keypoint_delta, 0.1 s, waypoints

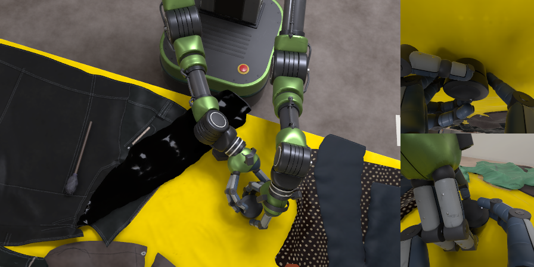R 159 1353 330, 19 23 -95, -96 -15 -23, 50, tips 0 -35 145, 12 25 145, -12 41 147. L 159 1378 325, -38 92 1, 11 5 -99, 56, tips 0 38 146, 12 -35 147, -12 -35 147. Camera 1398, 1 93 37, 100 -1 0

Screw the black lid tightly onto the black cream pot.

R501500499485498496513503503t500511498i500500500m500485498 L500503499499500517502501487t500489497i500508499m500508499
